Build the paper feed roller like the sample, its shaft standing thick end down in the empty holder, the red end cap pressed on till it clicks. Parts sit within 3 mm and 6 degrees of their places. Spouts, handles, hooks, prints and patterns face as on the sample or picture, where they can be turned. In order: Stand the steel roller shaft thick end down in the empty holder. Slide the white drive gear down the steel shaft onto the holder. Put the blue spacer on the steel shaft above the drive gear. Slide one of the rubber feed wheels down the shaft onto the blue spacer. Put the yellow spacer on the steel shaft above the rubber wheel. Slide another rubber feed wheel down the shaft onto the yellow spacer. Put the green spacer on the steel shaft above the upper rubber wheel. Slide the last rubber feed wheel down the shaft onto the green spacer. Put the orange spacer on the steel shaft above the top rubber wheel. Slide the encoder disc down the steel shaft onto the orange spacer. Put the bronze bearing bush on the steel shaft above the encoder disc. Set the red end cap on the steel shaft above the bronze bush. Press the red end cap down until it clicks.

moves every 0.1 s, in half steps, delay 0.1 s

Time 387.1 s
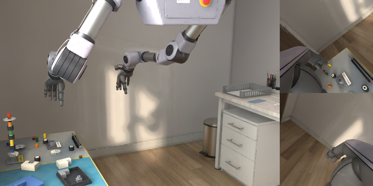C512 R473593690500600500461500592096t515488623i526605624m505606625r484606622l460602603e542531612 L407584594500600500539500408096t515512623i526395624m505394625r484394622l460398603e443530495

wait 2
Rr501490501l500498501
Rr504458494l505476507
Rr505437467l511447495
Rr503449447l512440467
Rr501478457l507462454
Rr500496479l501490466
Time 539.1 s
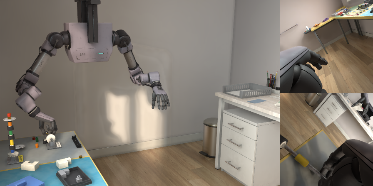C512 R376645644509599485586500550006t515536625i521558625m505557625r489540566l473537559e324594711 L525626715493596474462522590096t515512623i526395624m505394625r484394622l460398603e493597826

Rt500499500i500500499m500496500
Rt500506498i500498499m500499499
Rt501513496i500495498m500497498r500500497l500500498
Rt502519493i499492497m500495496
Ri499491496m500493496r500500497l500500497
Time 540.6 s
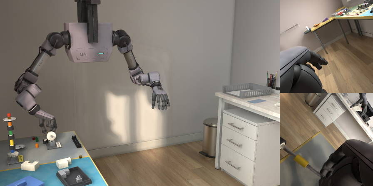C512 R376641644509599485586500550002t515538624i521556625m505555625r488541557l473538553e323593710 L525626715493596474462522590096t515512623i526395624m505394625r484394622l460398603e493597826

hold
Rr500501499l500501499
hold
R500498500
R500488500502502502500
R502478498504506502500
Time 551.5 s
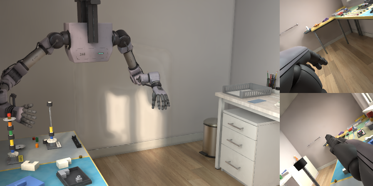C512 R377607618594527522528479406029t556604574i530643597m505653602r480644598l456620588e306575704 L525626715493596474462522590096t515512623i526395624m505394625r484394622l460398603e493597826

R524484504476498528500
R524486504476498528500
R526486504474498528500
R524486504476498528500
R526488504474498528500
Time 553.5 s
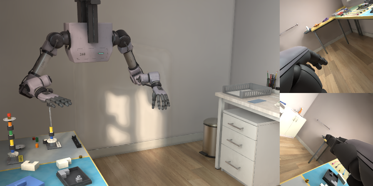C512 R399609617536588470569453444029t556604574i530643597m505653602r480644598l456620588e329597714 L525626715493596474462522590096t515512623i526395624m505394625r484394622l460398603e493597826

R500520502
R500518502
R498520504
R498526506
R498532508
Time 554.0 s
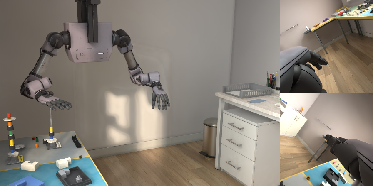C512 R399612617535589470569454445029t556604574i530643597m505653602r480644598l456621587e330598715 L525626715493596474462522590096t515512623i526395624m505394625r484394622l460398603e493597826

R500538508
R500544508
R498546508
hold
R500532508
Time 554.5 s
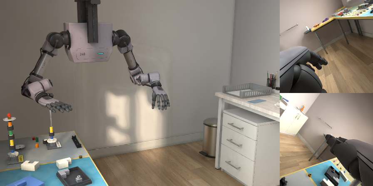C512 R399615617534589470570455445029t556604574i530643597m505653602r480644598l456621587e330599716 L525626715493596474462522590096t515512623i526395624m505394625r484394622l460398603e493597826

hold
hold
R500516504
R500500502502502494500
R496472500502506496500
R494444498504512500500
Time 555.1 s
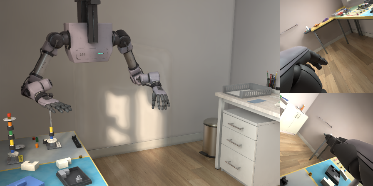C512 R398614617533590471570456443029t556604574i530643597m505653602r480644598l456621587e330599715 L525626715493596474462522590096t515512623i526395624m505394625r484394622l460398603e493598826

R488432498508518506500
R484440500514524512500
R484452502516528514500
R484458502516528514500
R484462504516528512500
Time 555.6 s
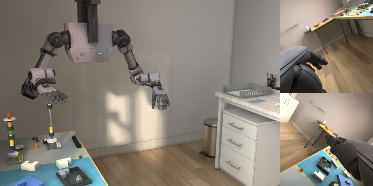C512 R394598618518595476558470425029t556604574i530643597m505653602r480644598l456621587e335598709 L525626715493596474462522590096t515512623i526395624m505394625r484394622l460398603e493597826

R482464506516528512500l500502498
R484468506518528512500
R486470506520526512500
R488472508518524510500l500501498
R488476508516524508500
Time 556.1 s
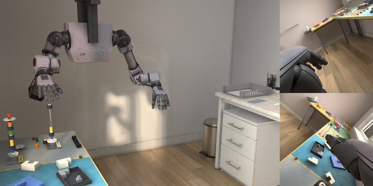C512 R389591619506599488541487410029t556604574i530643597m505653602r480644598l456623585e346599702 L525626715493596474462522590096t515512623i526395624m505394625r484394622l460398603e493597826

R492484506512518506500l500500499
R496488502510510504500l500499501
hold
R498498500
hold
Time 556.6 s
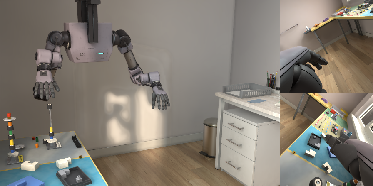C512 R387587621501600496531496405029t556604574i530643597m505653602r480644598l456622585e355598697 L525626715493596474462522590096t515512623i526395624m505394625r484394622l460398603e493597826

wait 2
Rt510493504i499496505m500498502r500499501
Rt522468521i498485515m500487512r502480515l502492508
Rt514438538i497476520m500473519r507428519l509459519
Rt480415545i496469521m500463518r509402485l516425501
Rt442414530m500470512r506424455l514428467
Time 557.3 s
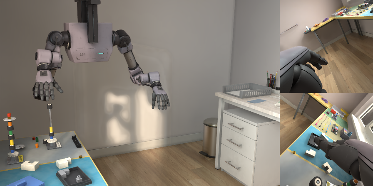C512 R387587621501600496531496405044t576575594i529629611m505640614r483617616l459609596e355598697 L525626715493596474462522590096t515512623i526395624m505394625r484394622l460398603e493597826

Rt450445513i499486507m500480505r502467454
Rt466471499
Rt487489497r500499493l500499493
R500500500500502500500t493500500i500498501m500497500r500500495l500501495
Rt497507501i500495501m500494500
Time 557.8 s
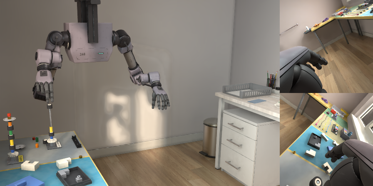C512 R387587621501600496531496405096t517489624i526606624m505607626r489540569l473537563e355598697 L525626715493596474462522590096t515512623i526395624m505394625r484394622l460398603e493597826

R500502500500504500500t499511501i499492501m500491500r500500498
R500502500500506500500t500511500i499491500m500490500
R500502500500510500500t500510500i500494499m500490500
R500502500500512500500t500509500m500489500
R502502500500514500500t500510500i500496499m500489500
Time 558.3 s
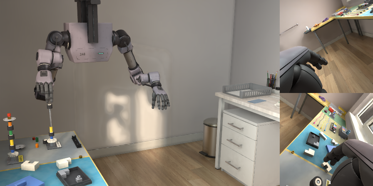C512 R387588621501600496527496404075t515503625i525593627m505595625r489540566l473538560e357599697 L525626715493596474462522590096t515512623i526395624m505394625r484394622l460398603e493597826

R500504500500516502500t500511500i499493500m500489500
R500504500500520502500t500510500i499491500m500489500
R502504500500520500500t500509500i499489500m500489500
R502504498500522500500t500509500i499490500m500489500
R500504498500522500500t500509500i499490500m500489500
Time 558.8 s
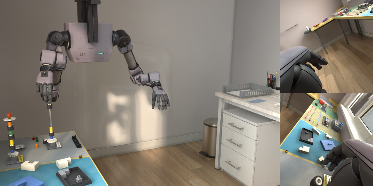C512 R387589621500600496511496401046t515518625i524582626m505577626r489540566l473538560e366600699 L525626715493596474462522590096t515512623i526395624m505394625r484394622l460398603e493597826

R500504500500524500500t500510500i499490500m500489500
R500504500500524500500t500510500i499489500m500489500
R502504500500524502500t500510500i499489500m500494500
R502504500500522502500t500505499i499491499m500494499
R502504500500522500500t500504499i499493499
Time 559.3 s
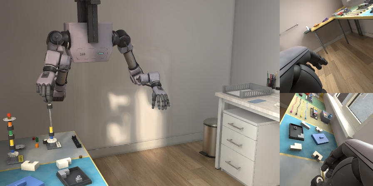C512 R388590621499600496487496401013t515534625i522564626m505560626r489540566l473538560e377600701 L525626715493596474462522590096t515512623i526395624m505394625r484394622l460398603e493597826

R500504498500520500500t500503499i500498499m500498499
R500504498500520500500t500509497i500496499m500496498r500500498l500500498
R500502500500518500500t500501500i500498500m500500501r500501500l500499500
R500502500500516500500t500503499m500499500
R500504500500514502500t501509497i500496498m500495498r500501498l500500498
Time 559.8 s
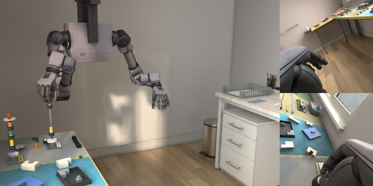C512 R388591620499600496470496405002t515540623i521557625m505556625r489540565l473537559e383600702 L525626715493596474462522590096t515512623i526395624m505394625r484394622l460398603e493597826

R500502500500510502500t500497501i500501500m500501500r500500501l500501500
R500502500500506500500t500501500i500499500m500499500r500499500l500501500
R500500500500504500500t501505498i500496499m500497499r500500498l500501498
R500500500500502500500t499496501i500502501m500502501r500500501l500500501
Ri500502501
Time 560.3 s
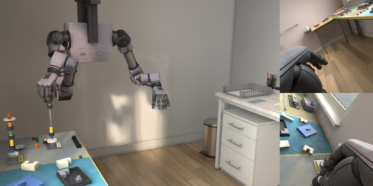C512 R388591620498600496463496407000t516544622i521555624m505553624r489540564l473538557e385599702 L525626715493596474462522590096t515512623i526395624m505394625r484394622l460398603e493597826

Rt499493502l500499502
Rt500497501
hold
R500504500498500496500
R498506500498500494500
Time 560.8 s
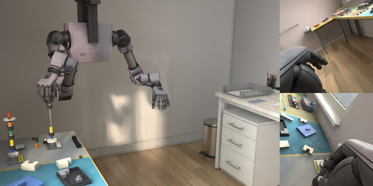C512 R388591620498600496463496407006t515537624i521558625m505557625r489540566l473537559e385599702 L525626715493596474462522590096t515512623i526395624m505394625r484394622l460398603e493597826

R496510502
R498514502498500498500
R500518504
R502520506
R502526506
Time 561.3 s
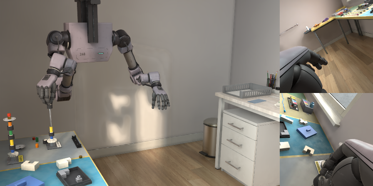C512 R387593620501600493463494407006t515536624i521558625m505557624r489540566l473537559e382601704 L525626715493596474462522590096t515512623i526395624m505394625r484394622l460398603e493597826

R502534506
R502542508504500500500
R502550510m500501502
R502556510t500503500i500499500m500500501r500500499
R502560508t501507498i500496499m500498499r500500497l500500498
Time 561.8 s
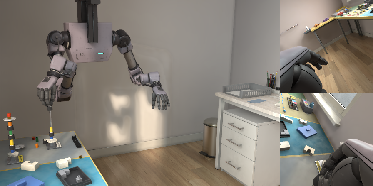C512 R387596620501600492462493408006t515537624i521558625m505557625r489540566l473537559e381602707 L525626715493596474462522590096t515512623i526395624m505394625r484394622l460398603e493597826

R502562510t501509498m500497499
R502560510t501507498m500498499r500500497l500500497
R502554510r500500497
R502548508t501506498i500496499l500500498
R502540508r500500497l500500498
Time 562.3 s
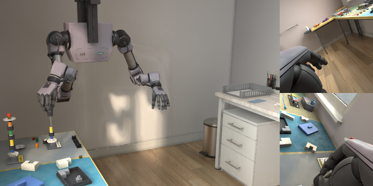C512 R387603620501600492462493408005t515537624i521558625m505557624r489540562l473537556e380604710 L525626715493596474462522590096t515512623i526395624m505394625r484394622l460398603e493597826

Rl500500498
Rt501507498r500501497l500501498
R502530510t501508497i500495498m500497499l500501498
R502532510t501509497m500496499r500501498l500501498
R502540510r500501498l500501498
R502550510t501512496i499493498m500495498
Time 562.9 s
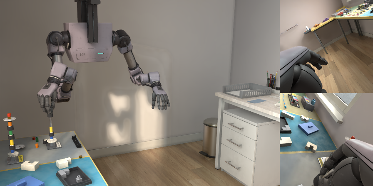C512 R387604620501600492462493408006t515537624i521558625m505557624r488542557l473539552e379605711 L525626715493596474462522590096t515512623i526395624m505394625r484394622l460398603e493597826

R502558510t502514496i499492498m500494498r500501499l500501499
R502564510t502515495l500501499
R502562510
R502558510t501513496
R502546510t501511496i499493497m500495498
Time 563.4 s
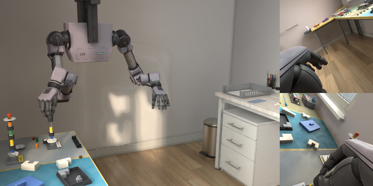C512 R387610620501600492462493408005t515538624i521558626m505558624r488543556l472540551e378606714 L525626715493596474462522590096t515512623i526395624m505394625r484394622l460398603e493597826

Rt501510497i500494498
R502522508t501509497m500496499
R502510504t501511497m500495499
R500500502502500498500
R500490500496500494500t501510497
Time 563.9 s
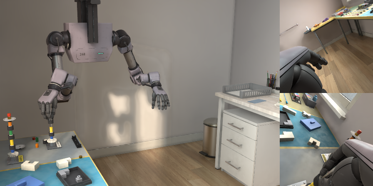C512 R387612621501600494462494407004t515537624i521556625m505557624r488543556l472540551e378606715 L525626715493596474462522590096t515512623i526395624m505394625r484394622l460398603e493598826

R498488498488498486500t501508497i500498499m500496499
R498492500482498480500t501503499i500500499m500498499
R496496502478496478500t501502499i500501500r500499502l500499502
R496498504476496476500i500499500r500499503l500499503
R496500504476496478500t500501500
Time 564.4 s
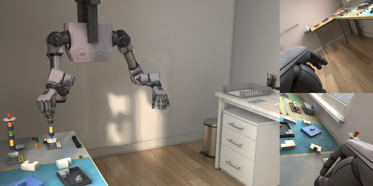C512 R387610620516597480463487408002t516540623i521557624m505557625r488542557l472539552e367608721 L525626715493596474462522590096t515512623i526395624m505394625r484394622l460398603e493597826

R498500504478496480500t500502500
R500502502484496484500i500498500m500499500
R500502500490498490500
R500500500496500494500r500500501
R500500500l500500501
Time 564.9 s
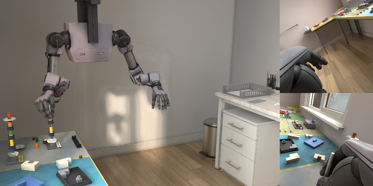C512 R388610620530590468464480409001t516540624i521556625m505556625r488542559l473539554e359609728 L525626715493596474462522590096t515512623i526395624m505394625r484394622l460398603e493597826

Rt499501500i500499500r500499501
Rt499500500r500499502l500499502
R500502500i500500499r500499502
R500508500m500500501r500500502l500499502
R498514502t500499500i500501500r500500502
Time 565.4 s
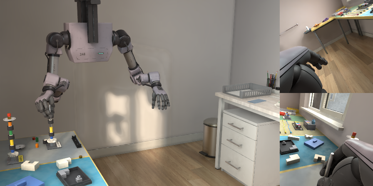C512 R388610620531589467463480409002t515539624i521556625m505556625r489541562l473538556e359609728 L525626715493596474462522590096t515512623i526395624m505394625r484394622l460398603e493597826

R500516504r500500502l500500502
R500518504
R502522504r500500501
R502530506r500500501
R502536506
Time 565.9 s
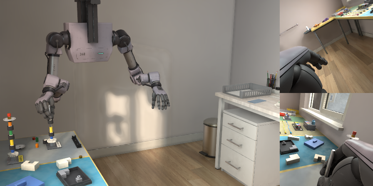C512 R387611620531589466463478410003t516540623i521557625m505558625r489541564l473538558e358610730 L524626715493596474462522590096t515512623i526395624m505394625r484394622l460398603e493597826

R502542508m500499500l500500501
R502548508t499499501i500499500
R504554508t499500500i500498499m500498500l500499500
R504556508t498501500i500497499m500497500r500500498l500500498
R504554508r500500497
